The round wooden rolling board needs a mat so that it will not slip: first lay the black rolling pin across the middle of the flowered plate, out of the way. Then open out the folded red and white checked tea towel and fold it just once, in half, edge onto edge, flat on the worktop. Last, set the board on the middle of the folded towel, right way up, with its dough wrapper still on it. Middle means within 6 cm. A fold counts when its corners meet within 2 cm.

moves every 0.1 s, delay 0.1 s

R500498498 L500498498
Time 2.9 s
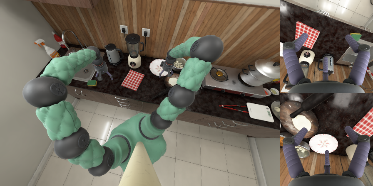C566 R558689381500600500416500446102e560566318 L430666359500600500416500446102e426571277

R502508491501496499500
R507524479501490496500
R510538468502485494500
R512544463502483493500
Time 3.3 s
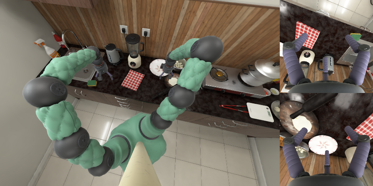C566 R561698374505600501423504436102e561567319 L430666358500600500416500446102e426571277

R512545462502482493500
R513545462502482493500
R512545462502482493500
R512544462502482493500
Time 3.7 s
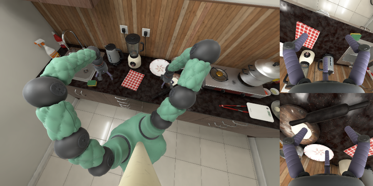C566 R565715361512599505439512422102e563573321 L430666358500600500416500446102e426571277

R508535469501485495500
R505519482501491497500
hold
L499499499
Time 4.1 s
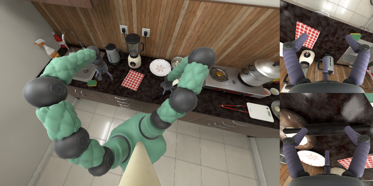C566 R567722356515599508448514416102e564580321 L430666359500600500416500446102e426571278

hold
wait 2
R499498498
R499497497
hold
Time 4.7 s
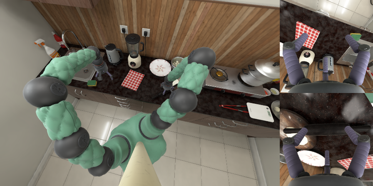C566 R567722356515599508448514416102e564580320 L429666359500600500416500446102e426571278

hold
hold
R501511499
R502524500
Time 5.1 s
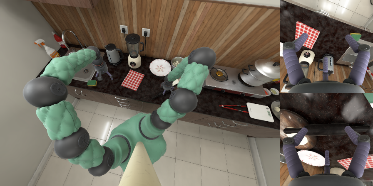C566 R567723356515599508448514416102e564580321 L430666359500600500416500446102e426571278

R502534499
R503535500
R503532500
R503529500
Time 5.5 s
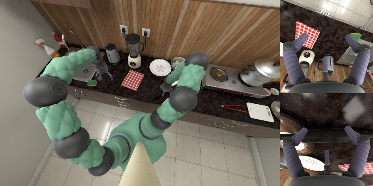C566 R568736356515599507448514416102e565591325 L429666359500600500416500446102e426571277

R502518500
R501508500
hold
R500498499500500500460
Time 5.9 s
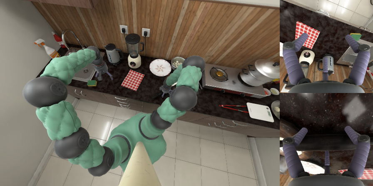C566 R569740356515599508448514416102e566596326 L429666359500600500416500446102e426571277

R500498498500500500460
R500498498500500500460
hold
R500498499501500500460
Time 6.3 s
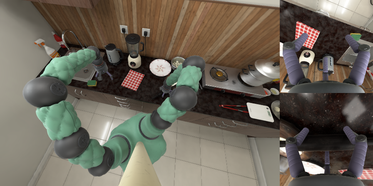C566 R569740356515599507448514416081e566596326 L429666359500600500416500446102e426571278

R499498499501500500468
hold
hold
hold
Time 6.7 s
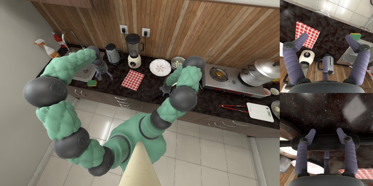C566 R569740356515599508448515416065e566596326 L429666359500600500416500446102e426571278

hold
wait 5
R500492499499500502500
R500480498497500505500
R500468499495500508500
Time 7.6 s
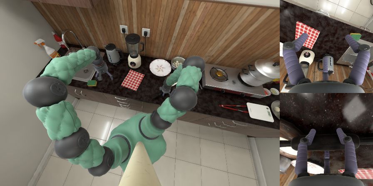C566 R569739356513599507448513416064e567594327 L429666359500600500416500446102e426571278

R499462498495500509500e512466505
R498463498495500510500e511468502
R498471498496500508500
hold
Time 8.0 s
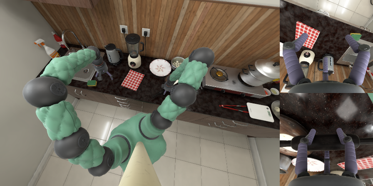C566 R568727356503600501447502415064e571582327 L429666358500600500416500446102e426571277

hold
hold
hold
R499496502501502500500
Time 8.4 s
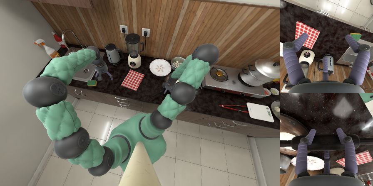C566 R568725356500600499447499415064e571581327 L429666358500600500416500446102e426571277

R498495519502508500500
R496494539503515500500
R494493554504520500500
R493493559504522500500
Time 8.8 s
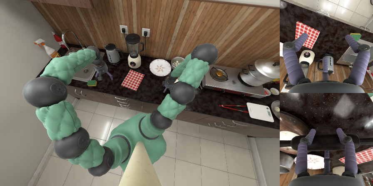C566 R567724365500600501438501422064e569583331 L429666359500600500416500446102e426571278

R494493559505523500500
R494493559505523500500
R494495559505522500500
R494497560504521500500
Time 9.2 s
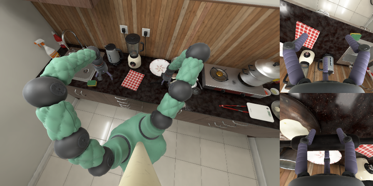C566 R565723385501600506419504442064e565588337 L429666358500600500416500446102e426571277

R494500562504520500500
R494503562504519500500
R493506562504518500500
R493508563504517499500
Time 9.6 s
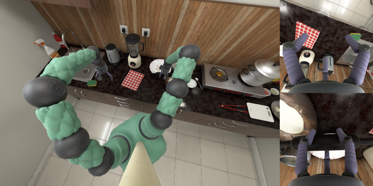C566 R563724410503600509406506466064e561598346 L429666358500600500416500446102e426571277

R493510563504516499500
R494512563504515499500
R494513560504514500500
R495514554504512500500
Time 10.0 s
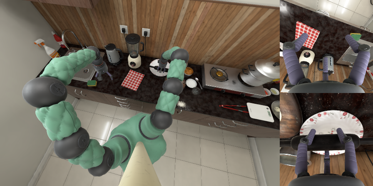C566 R561730432506599511401507485064e555615355 L429666358500600500416500446102e426571277

R496515541503510500500
R497517528503507499500
R499518514
R500518505501501499521
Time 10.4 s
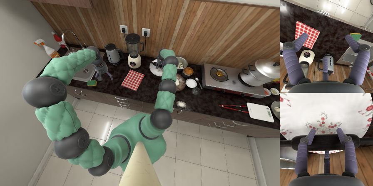C566 R559735444507599513400507495064e550633359 L430666358500600500416500446102e426571276

R501512499
R500505498
R500500498501500500500
hold
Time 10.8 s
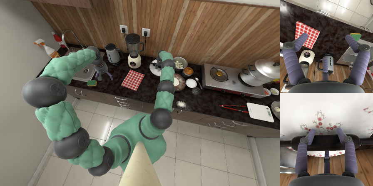C566 R560740445507599514400508495073e550637360 L430666358500600500416500446102e426571277

hold
hold
hold
hold
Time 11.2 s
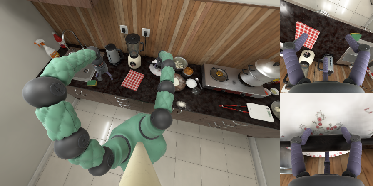C566 R560740445507599514400508495085e550637360 L430666358500600500416500446102e426571277

hold
R499498497
hold
hold
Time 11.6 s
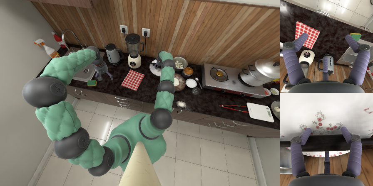C566 R560740445507599514400508495085e550636360 L430666358500600500416500446102e426571277

hold
R498479496 L494512505502509499492
R496462493 L488525511503517498486
R490451490500501500500 L482536516504524498500
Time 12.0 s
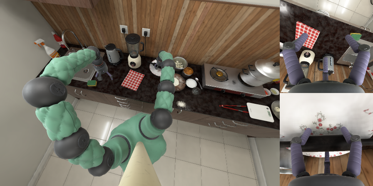C566 R559738445507599514400508495085e550631359 L429668359500600501413501451102e424573278

R482457484500503500496 L481537517504525498479
R469469478500507500500 L481537518504525498500
R457479474500510500493 L482536518504525497493
R446489469500513499500 L482536518505525497500
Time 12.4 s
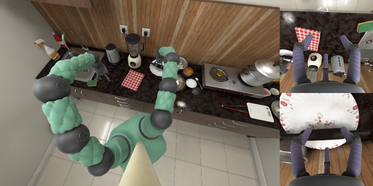C566 R552724440508599514400508500085e548614356 L422682366504600504402505479079e420582285

R440494467500514499500 L482537517505526497493
R437497466500515499496 L482537517505526498500
R437498465500515500494 L482537517505525498493
R436498465501515500500 L482537517505525498500
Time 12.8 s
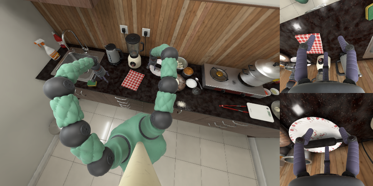C566 R532722429512598513402509517073e539605354 L416695373510599507401509510067e416594292

R437498465501515499496 L482537517504525498493
R436498465501515499500 L482537517504525498500
R436498465500515499497 L482536517504525497493
R436497466500515500500 L482537517505526497500
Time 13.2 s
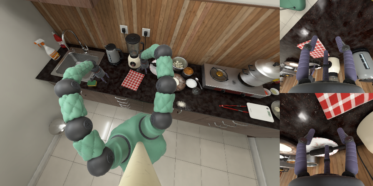C566 R510722417515598512407510535067e528601352 L410709379515599507409511540054e413610298

R437498465500515500497 L483534516505524498500
R437498465501515500500e460500497 L489524511504517499500
R438499465501515499497e458502497
R441503467501513499500 L498501500
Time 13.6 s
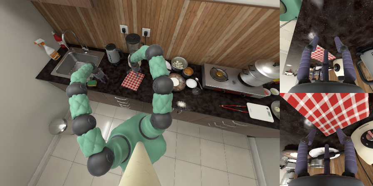C566 R485722404518598509416510553060e515600350 L405720385519598507423511563050e413624302

R445508470500511500500
R452517475500508500500
R457525480500506500500
R463533483
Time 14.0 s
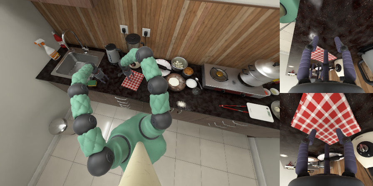C566 R469726396520598508422511562060e502606349 L405720385519598508423510563050e412624302

R468535485
R480525490
R490512495
hold
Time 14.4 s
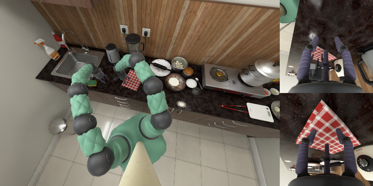C566 R459737391520598507423511563060e495614349 L405720385519598508423510563050e413624302

hold
hold
hold
hold
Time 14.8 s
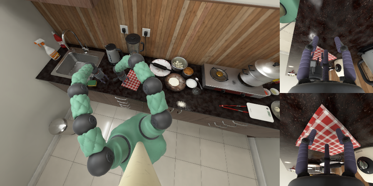C566 R459738392520598507423511563060e494614349 L405720385519598508423510563050e413624302

L501497497
R501498500 L501496497
hold
hold
hold
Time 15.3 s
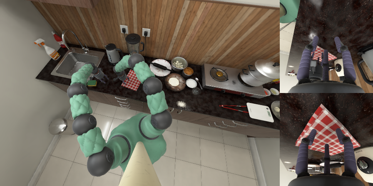C566 R459738392520598507423511563060e494614349 L405720385519598508423510563050e412623302

R504508500
R508517502
R508520501
R504516500
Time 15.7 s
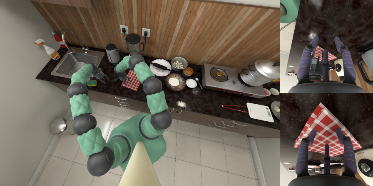C566 R461743393520598507423511563060e495618350 L405720385519598508423510563050e412623302

R501508499
hold
L500499498
hold
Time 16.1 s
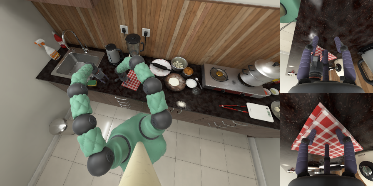C566 R460744394519598508423510563061e495619351 L405720385519598508423510563050e412623303

hold
R500502497500500499490
R499499497500500499490
R498499496500500499490
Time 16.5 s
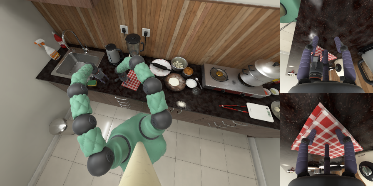C566 R460743393519598507423510563060e495619351 L405720385519598508423510563050e412623302

R497499496
R497500496
R497500496500500500490
R497501496500500500490
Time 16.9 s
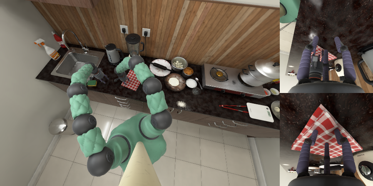C566 R459743393519598508423510563044e494619350 L405720385519598508423510563050e412623302

R497501495500500500490
R498501496499500499490
R500501496499500499490
R501501497499500499490
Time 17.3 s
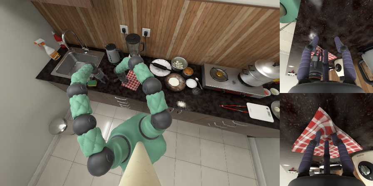C566 R458743393519598508423510563026e493619350 L405720385519598508423510563050e412623302

R501501496500500500490
hold
hold
R501500497
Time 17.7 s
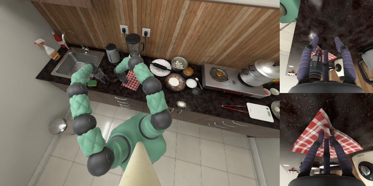C566 R458744392519598508423510563019e494619350 L405720385519598508423510563050e412623302

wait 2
R501497497
R501494497
R498492496
R494492496500500500491
R493494496500500500491
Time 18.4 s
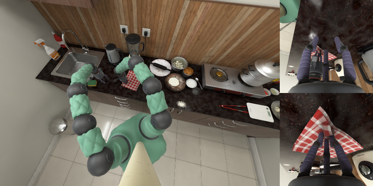C566 R458742392519598508423510563019e493618349 L405720384519598508423510563050e412623302

R494497497500500500491
hold
R497499498500500500493
R498499498500500500495
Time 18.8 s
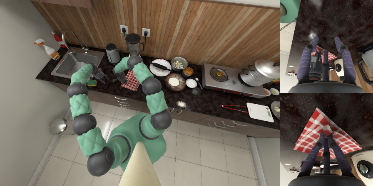C566 R456742391519598507423510563009e492618349 L405720384519598508423510563050e412623302

R499499498500500500495
R500499498500500500495
hold
R501493499
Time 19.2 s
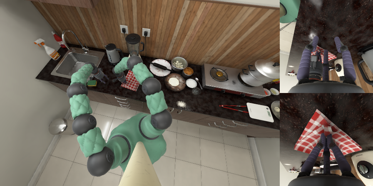C566 R456742391519598507423510563006e492618349 L405720384519598508423510563050e412623302

R503485500
R506475502
R511469503
R511474502
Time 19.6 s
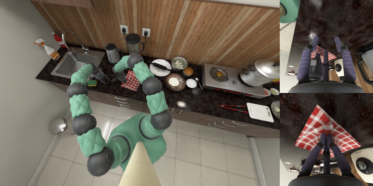C566 R458734392519598508423510563006e494613348 L405720384519598508423510563050e412623302

R507484501
R503494499
hold
hold
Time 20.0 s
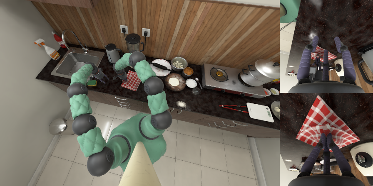C566 R459732392519598507423510563006e496610348 L405720384519598508423510563050e412623302

hold
hold
hold
R515490501500500506500 L518501499
R530482503500499512500 L536505500
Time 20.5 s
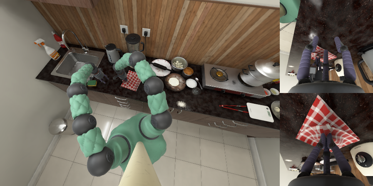C566 R460732392518598507423510563006e498609348 L406720385519598508423510563050e413622302

R543476505500499516500 L551507500
R547478504499499518500 L555507500
R547483505499500518500 L553508500
R547489506499500519500 L551510500
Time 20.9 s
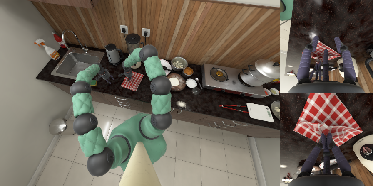C566 R475724394497600507422494562006e516597348 L424723385519598508423510563050e420620304

R547494506499500519500 L549512500
R545497506499499518500 L548514500
R533499504500499513500 L546516500
R517499502 L545518500
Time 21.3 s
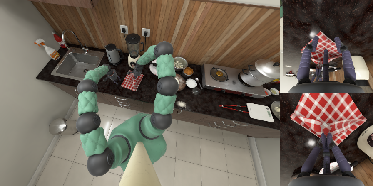C566 R490724397476597505425478562006e534594348 L441728386519598507423510563050e428621307

R504498499500500502500 L544520500
L542521500
R499498499 L531514500
L517507499
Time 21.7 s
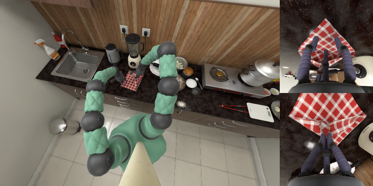C566 R491724397474597505425477562006e535594348 L456736386519598507423510563050e437626309

hold
hold
hold
hold
